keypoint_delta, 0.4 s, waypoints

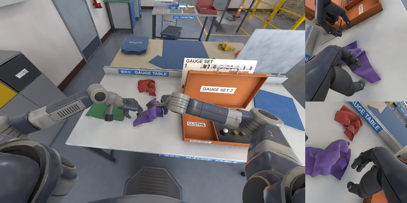R 69 512 340, 0 100 -1, -8 1 100, 32, tips 15 23 124, 24 70 126, 6 70 125, -10 41 66, -21 39 60. L -106 524 303, 0 100 0, -96 0 -27, 30, tips 15 -24 124, 23 -70 125, 6 -70 125, -10 -40 66, -21 -39 60. Base. Head 5 52. Camera 606, 0 79 61, 100 0 0

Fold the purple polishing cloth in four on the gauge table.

R500500501502500495501500504t500500500i500500500m500500500r500500499l500500500 L510520495513500500487500500t500497500i500502500m500502500r500500500 B499501500 E501498
